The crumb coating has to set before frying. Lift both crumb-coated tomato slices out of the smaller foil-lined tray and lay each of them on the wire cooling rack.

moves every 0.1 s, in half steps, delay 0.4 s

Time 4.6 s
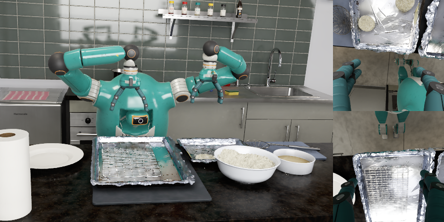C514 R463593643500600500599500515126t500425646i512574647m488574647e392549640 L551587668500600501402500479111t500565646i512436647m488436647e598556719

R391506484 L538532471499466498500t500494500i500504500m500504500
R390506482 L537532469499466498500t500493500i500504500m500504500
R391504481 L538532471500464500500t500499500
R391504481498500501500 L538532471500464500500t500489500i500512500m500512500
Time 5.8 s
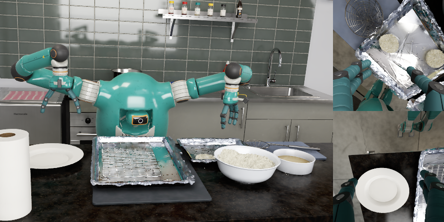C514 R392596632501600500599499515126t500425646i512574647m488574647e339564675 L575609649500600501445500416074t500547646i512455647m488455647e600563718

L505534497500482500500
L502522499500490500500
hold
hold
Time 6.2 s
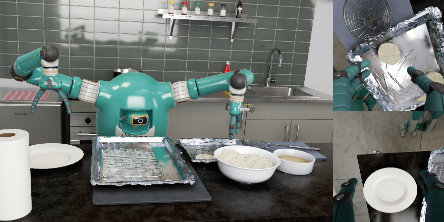C514 R385596631500600500599500516126t500425646i512574647m488574647e337565681 L580619645500600501468501405077t500548645i512454647m488454647e601565717

L500500500
L506504498
L514510495
L518512495
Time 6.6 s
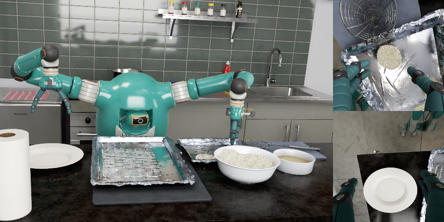C514 R385596631500600500599500516126t500425646i512574647m488574647e337565681 L580623645500600501474501403077t500548645i512454647m488454647e601566717

L517512493
L509506496
hold
L500500500
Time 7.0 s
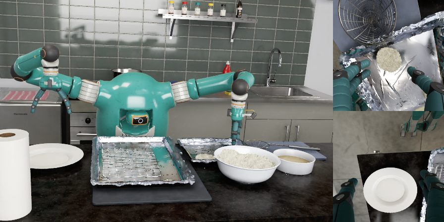C514 R385596631500600500599500516126t500425646i512574647m488574647e337565681 L582624644500600501474501403077t500548645i512454647m488454647e601566717

hold
hold
L500504500
L502508499
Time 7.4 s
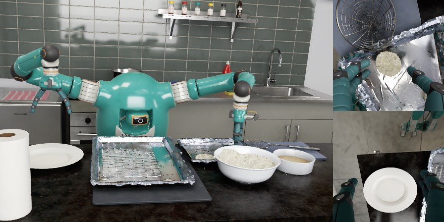C514 R385596631500600500599500516126t500425646i512574647m488574647e337565681 L584626643500600501474501403077t500548645i512454647m488454647e601566716

L502510499
L500510500
L500510500
L500512500
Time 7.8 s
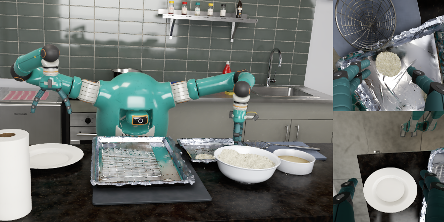C514 R385596631500600500599500516126t500425646i512574647m488574647e337565681 L584626643500600501474501403077t500548645i512454647m488454647e601566716

L500512500
L500510500
L500510500
L500510500
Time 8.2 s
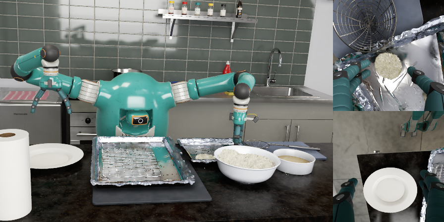C514 R385596631500600500599500516126t500425646i512574647m488574647e337565681 L584629643500600501474501403077t500548645i512454647m488454647e601566716

L500510500
L500510500
L500512500
L500512500
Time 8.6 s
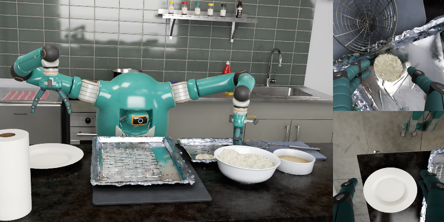C514 R385596631500600500599500516126t500425646i512574647m488574647e337565681 L584631643500600501474501403077t500548645i512454647m488454647e601567716

L500510500
L500500500
Li500499500
hold
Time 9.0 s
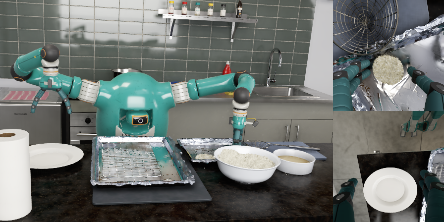C514 R385596631500600500599500516126t500425646i512574647m488574647e337565681 L584633643500600501474501403077t500548645i512454647m488454647e601567716

hold
hold
hold
L500498500t500498500i500501499m500501499
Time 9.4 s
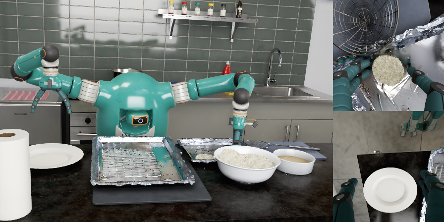C514 R385596631500600500599500516126t500425646i512574647m488574647e337565681 L584634643500600501474501403077t500548645i512454647m488454647e601567716

Lt500495501i500504500m500504500
L500498500t500495500i500505500m500505500
Lt500496500i500505500m500505500
Lt500496500i500505500m500505500
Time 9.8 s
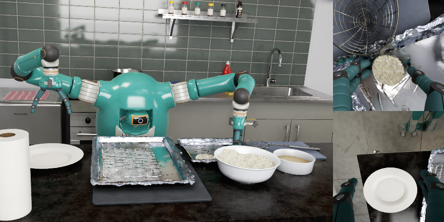C514 R385596631500600500599500516126t500425646i512574647m488574647e337565681 L584634643500600501474501403077t500548645i512454647m488454647e601567716

Lt500495500i500505500m500505500
Lt500495500i500505500m500505500
Lt500495500i500505500m500505500
Lt500495500i500505500m500505500
